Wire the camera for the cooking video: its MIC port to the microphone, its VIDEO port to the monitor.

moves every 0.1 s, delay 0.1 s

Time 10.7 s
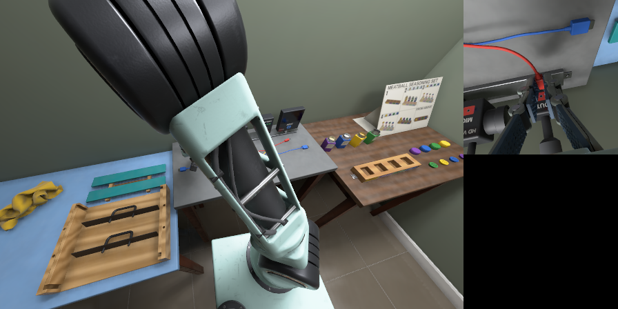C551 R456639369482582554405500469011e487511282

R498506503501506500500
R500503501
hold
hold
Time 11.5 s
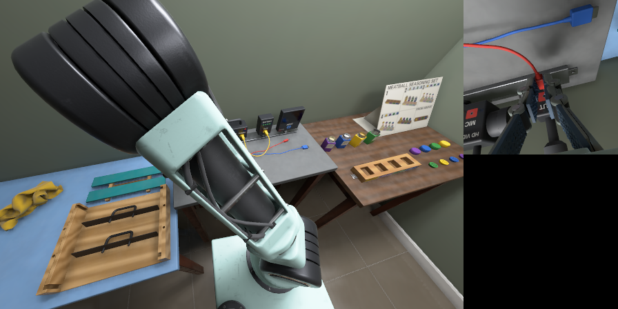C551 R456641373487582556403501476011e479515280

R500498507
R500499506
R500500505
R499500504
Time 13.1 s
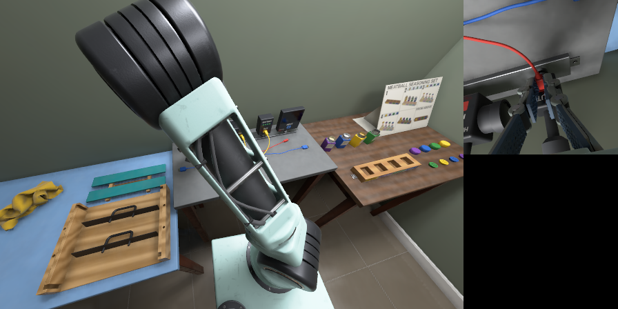C551 R455641380487583555403500477011e482516288

R501500498
hold
hold
R501499498500500499510
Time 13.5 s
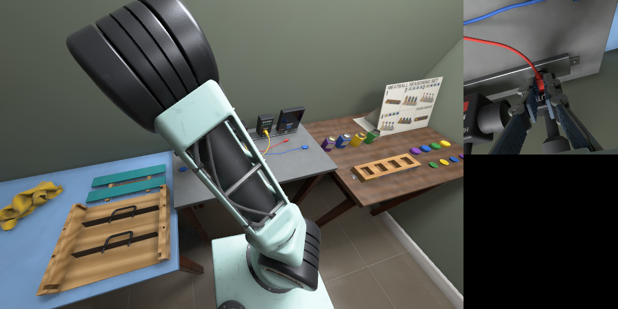C551 R455641380487582556403500477011e481516287

hold
hold
hold
hold
hold
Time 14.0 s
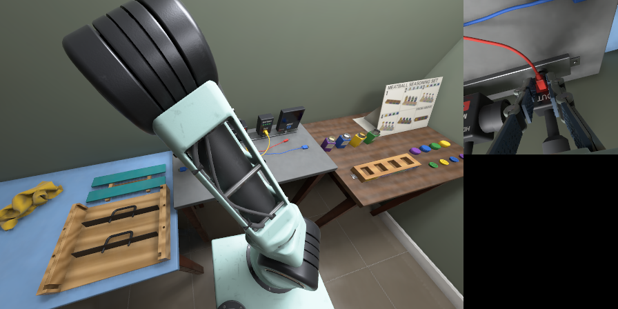C551 R455640380488582555403501477021e481516287

R501494495
R503487491
R509479485500501500500
R516476482500502500500e528481482
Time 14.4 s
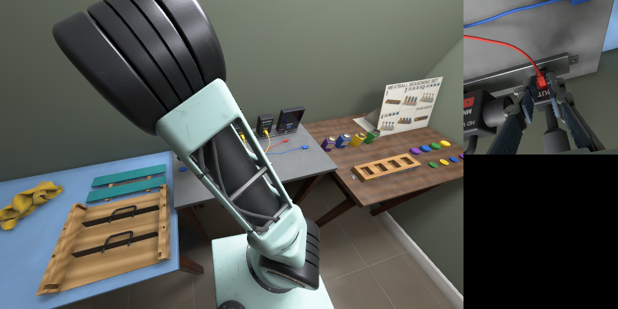C551 R456636377488582556403501477021e483514284

R530481485500506500500
R544489491500511500503
R549495494500513500500
R550497497500515500500
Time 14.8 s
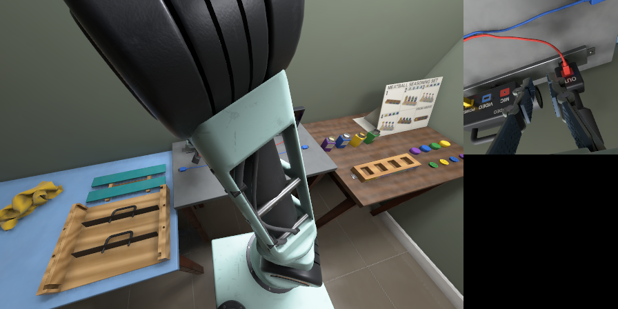C551 R471629371494582557401500488024e493507276

R551499502500516500500
R550500506500515499500
R551501511500516499500
R550501514500516500500
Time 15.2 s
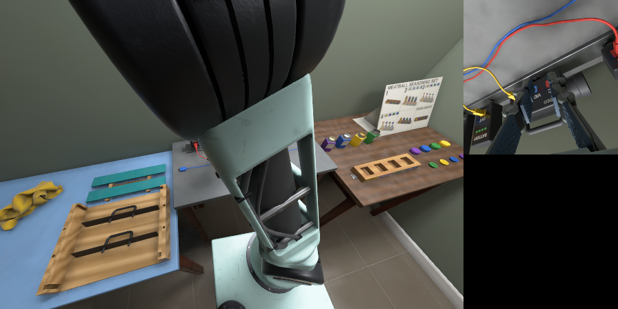C551 R493629372506582557401500511024e496505274

R549502516500515500500
R549503517500515499500
R548503517500516499500
R547502517500515500500
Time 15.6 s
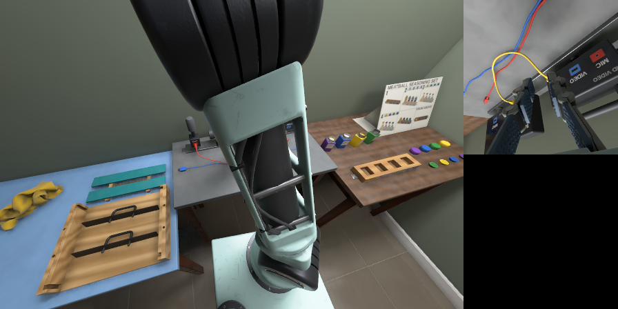C551 R515630379519582553406500534024e498506282

R548502517500515500500
R549502518501515500500
R548502518501515500500
R548502517500515499500
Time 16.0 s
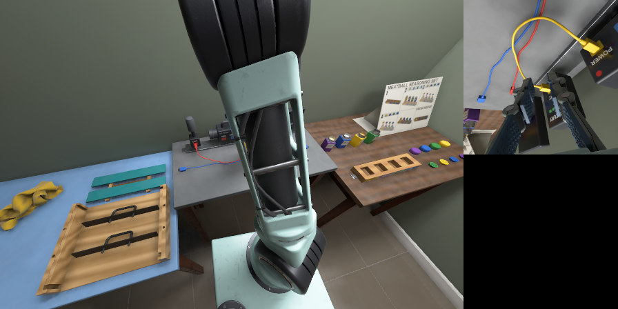C551 R536631386531582548416500555024e501508293

R548502517500515500500
R548503518500515500500e520509528
R548506518501515500500e519512530
R544511517501515500500e517516531
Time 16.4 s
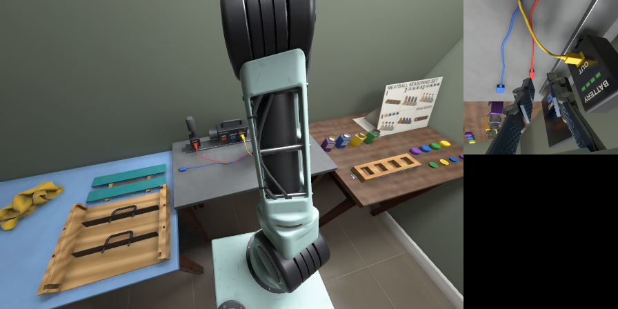C551 R558632394541582539431500573024e509512306

R534519514500515500500e511520532
R523524511500514500500e506522530
R512521508501511499500e501519523
R505514504501507499500e498513515
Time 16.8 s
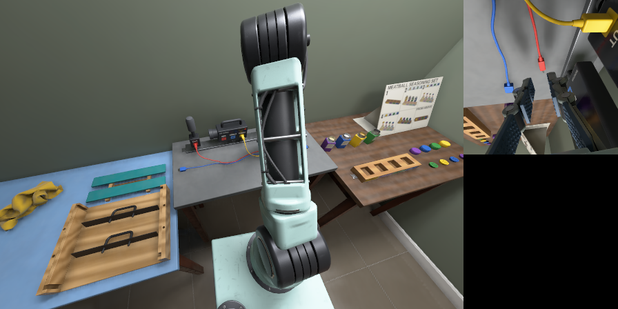C551 R571641399549583529449500586024e515521319

R502507501e497507507
hold
R500500500500500500500
hold
